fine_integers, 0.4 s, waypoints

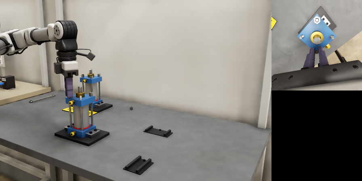R 516 -175 168, 0 0 -100, -52 -86 0, 13. Base. Camera -179 -897 430, 82 52 -25, 53 -85 0
51608,-17483,16780,-30256,8451,18,1325,0,0,0

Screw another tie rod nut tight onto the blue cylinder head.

51608,-17477,16880,-30235,8509,19,2825,-3,-15,0
